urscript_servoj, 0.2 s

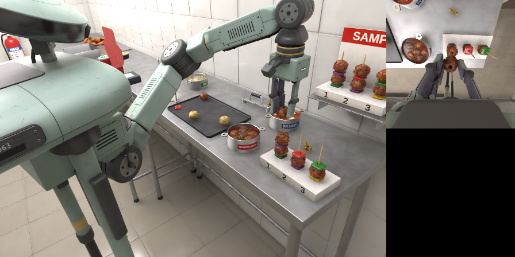R joints -7 120 71 84 60 110 109, 575 -325 191, 0 1 -100, -29 -96 -1, 31. Torso joints 589. Base. Camera -47 -569 536, 62 59 -52, 64 -76 -10
servoj([-0.1225, 2.0999, 1.2324, 1.4695, 1.0400, 1.9223, 1.9016])
rq_move(188)
set_torso([0.589])
set_base([0.000, 0.000, 0.0000])

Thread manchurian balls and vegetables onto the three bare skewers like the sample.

servoj([0.0180, 2.1004, 1.2702, 1.3840, 1.0694, 1.9225, 1.8894])
rq_move(192)
set_base([0.000, 0.000, 0.0001])
